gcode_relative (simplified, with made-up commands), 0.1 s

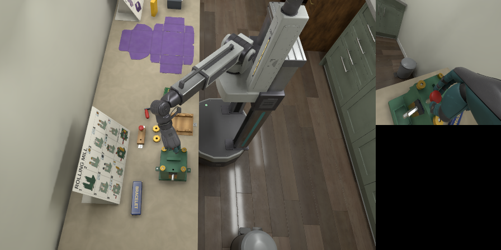R 408 550 212, -2 2 -100, -42 91 2, 23, tips 15 28 122, 24 67 123, 6 67 123, -8 29 64, -17 31 56. Base. Camera 429 1041 1370, -7 -47 -88, -100 3 6

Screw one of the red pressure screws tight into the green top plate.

G91 G1 X0.0 Y0.0 Z0.0 A0.0 B0.0 C0.0 S8.8
